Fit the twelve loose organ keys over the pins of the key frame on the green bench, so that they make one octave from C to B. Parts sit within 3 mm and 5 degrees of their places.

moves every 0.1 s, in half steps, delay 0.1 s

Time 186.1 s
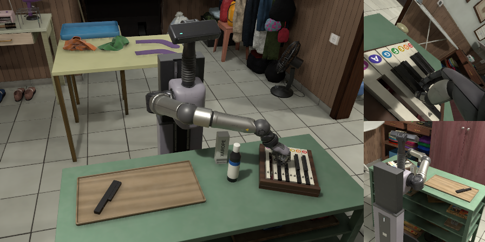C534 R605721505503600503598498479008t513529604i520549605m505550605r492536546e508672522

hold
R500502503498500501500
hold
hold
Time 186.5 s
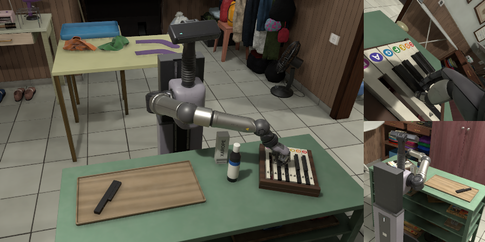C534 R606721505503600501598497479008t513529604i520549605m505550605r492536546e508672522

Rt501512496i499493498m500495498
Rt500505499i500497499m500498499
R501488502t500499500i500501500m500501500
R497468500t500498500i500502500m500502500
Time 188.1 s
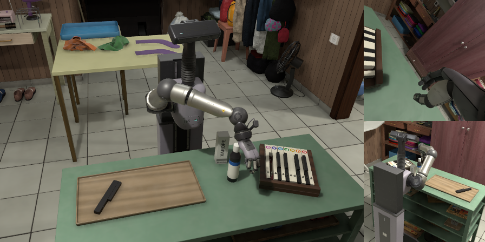C534 R560701470502600499527498404018t512524605i520555606m505554605r492534555e486646527

R337508448500596503500e463472516
R335514456501594502500e463478514
R334518465501590502500e461484510
R333522470501586502500e460488506
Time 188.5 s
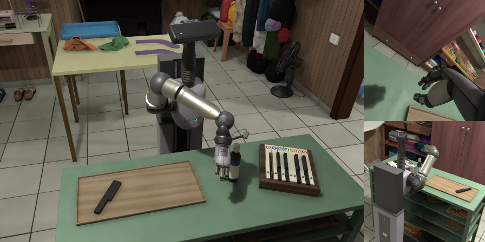C534 R534703462501600499475499403018t512524605i520555606m505554605r492534555e479642530

R332522476501584502500e458494503
R333524480500582500500e456498499
R332524483500580500500e454502498
R332524483500578500500e454506493
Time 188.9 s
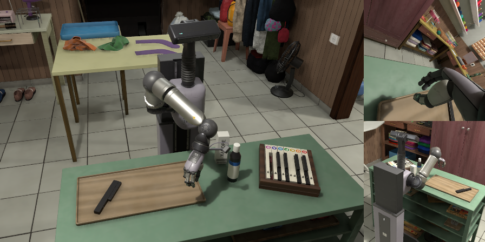C534 R507707458500600499434499425018t512524605i520555606m505554605r492534555e472641530

R333526485501576502500e453512489
R332526486501574502500e454518486
R332526486501574502500e454524483
R332524486501574502500e455530480
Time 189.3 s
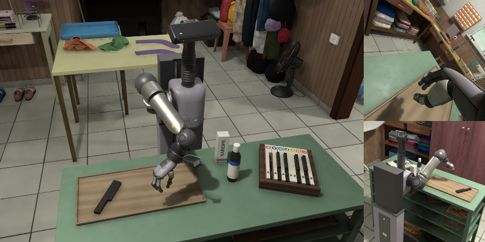C534 R479711455500600500409500459018t512524605i520555606m505554605r492534555e464644528

R332524486501572502500e457538476
R333524485500570500500e456546472
R335524483498568501500e459552470
R338522484498562501500e462560466
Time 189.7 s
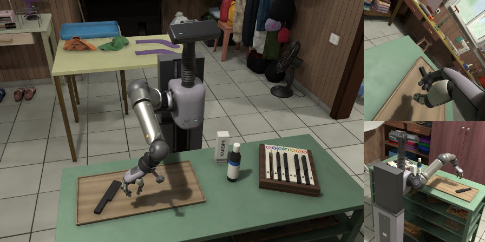C534 R452715452500600500400500497018t512524605i520555606m505554605r492534555e457651524

R350522485500554503500e467566467
R369522484501542502500
R402520488500528500500
R434516492498516501500
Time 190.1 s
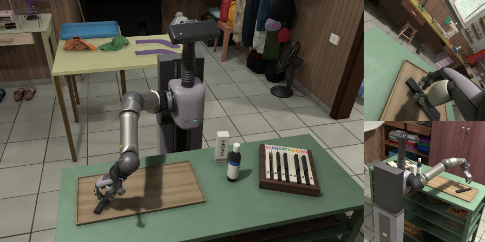C534 R430719449500600500403500524018t512524605i520555606m505554605r492534555e453661518

R463510496
hold
hold
hold
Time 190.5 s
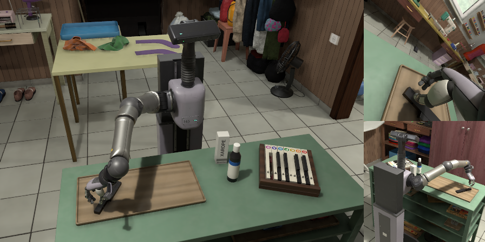C534 R425721448500600500404500527018t512524605i520555606m505554605r492534555e452664517

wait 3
R504496502
hold
R505496504
hold
hold
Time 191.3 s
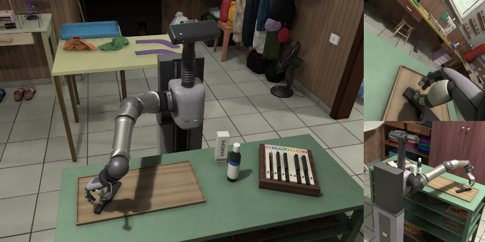C534 R425721448500600500404500527018t512524605i520555606m505554605r492534555e452663517

R501498502
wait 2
Rt500496501i500505501m500498498
Rt500486502i498516502m499488488
Rt500474500i498527500m499483473
Rt500471498i495528497m500486463
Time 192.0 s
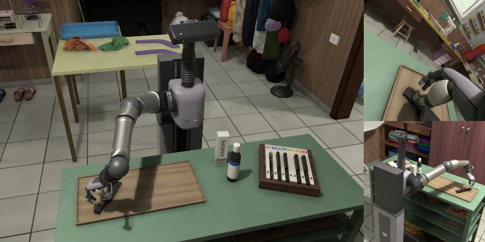C534 R425721448500600500404500527026t512516606i519565607m504546598r492534555e452664517

Rt500477497i495520496m501493473
Ri495510497m501500485
Rm501500494
hold
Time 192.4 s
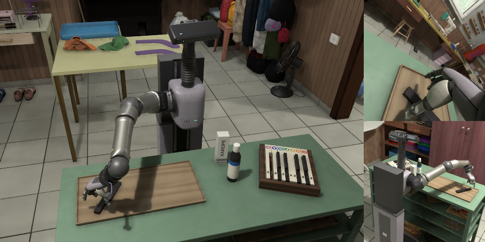C534 R425721448499600500404500527060t512490603i513589604m505536565r492534555e452664517

Rt500503501i499491502m500500498
R501500502t501512502i500483502
R501502502502500499500t500516501i500484501
R501506502i500489500
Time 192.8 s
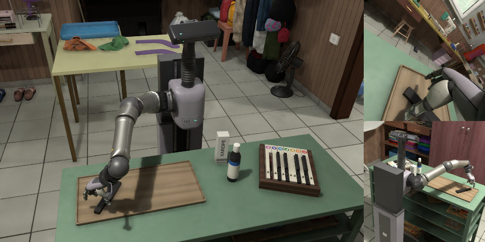C534 R425721448500600500404500527048t513496605i512577606m505536562r492534555e452664517

R502510503t500509499i500490499
R502514503t500511500i500489500
R502516503t500504500i500498500
R501516502t501509500i501495500m500500499r500500499
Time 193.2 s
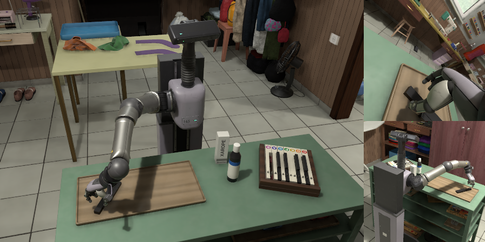C534 R425723448500600501404500527027t512510605i513564605m505537562r492534555e452665517

R501516502t500503500i500497500m500500501r500500501
R500516503t500503500m500500501
R500516503i499500500r500500501
R500516503t500506499i500494499m500500499r500500499
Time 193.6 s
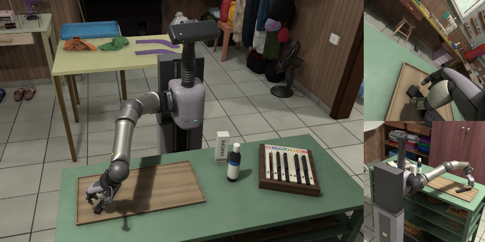C534 R425726448500600501404500527022t513515605i513561605m505536563r492534556e452666516

R501518502t500503500i500499500m500500499r500500499
R501518502t500504499i501495499
R501516502t500500501i500502500
R502516503r500500501
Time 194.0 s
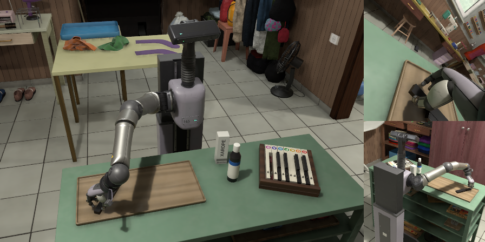C534 R425729448500600501404500527016t513519604i513558605m505536562r492534555e452667516

R502514503
R502512503
R501508502t500500499
hold
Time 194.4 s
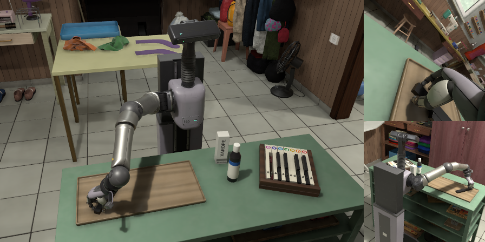C534 R425732448500600501404500527018t513518605i513561605m505536562r492534556e452668515

hold
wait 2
Rt500504500i500497500
hold
Ri500497500
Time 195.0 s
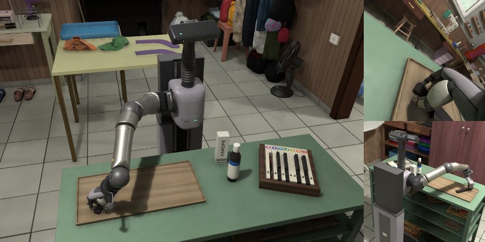C534 R425732448500600501404500527015t513520604i513559605m505536562r492534556e452668515

Rt500503500i500497500m500500501
Rt500503500i500497500
Rt500503500i500497500
Rt500503500i500497500
Rt500501500i500498500m500500499r500500499
R501492502m500500498r500500498
R501484502497500500500t500503499i500497499r500500497
R501470504m500500498
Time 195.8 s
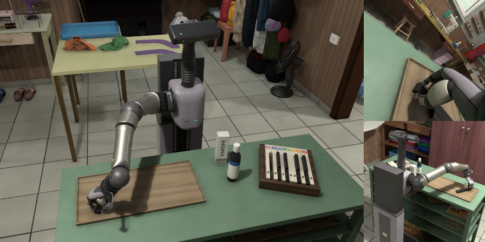C534 R425732448500600501404500527011t513523604i513556605m505536561r492534555e452667516

R502452506m500500498
R504430512r500500499
R506412515e492458523
R507400524
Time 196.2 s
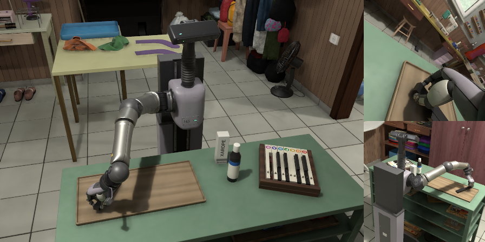C534 R425724449500600499404501526010t513524604i513556605m505536559r492534553e451662518

R508394533
R513396542
R515398550
R517406559
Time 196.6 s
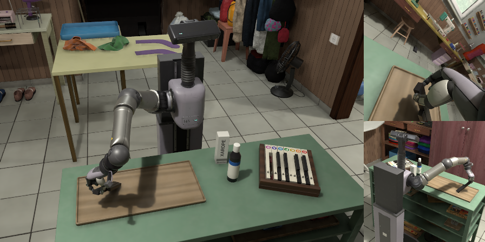C534 R427708454500600499404501526010t513524604i513556605m505536559r492534552e449652525

R517414563e482442561
R519424570e479446564
R521434576e478450566
R522446577e479454568
